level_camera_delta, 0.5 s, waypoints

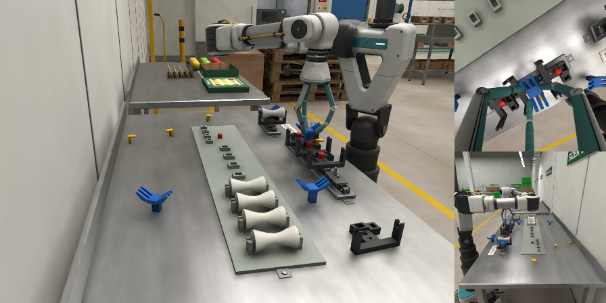R 253 338 1047, 0 100 1, 77 -1 64, 35, tips 0 -22 198, 24 15 200, -19 9 198. Base. Camera 438, 1 37 93, 100 -2 0

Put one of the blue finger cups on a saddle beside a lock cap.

R499512500502501501485t500506499i488490497m507500499 B500500500
